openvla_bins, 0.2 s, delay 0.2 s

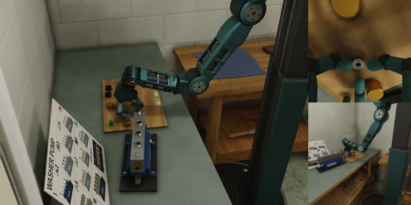R -117 52 1517, 2 82 57, 56 46 -68, 29, tips 0 -22 137, 20 11 136, -20 11 136. Base. Camera 934, -2 -82 -57

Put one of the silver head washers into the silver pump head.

128 131 130 128 128 128 30 128 130 128 126 127 128 130 127 128 128 128 128
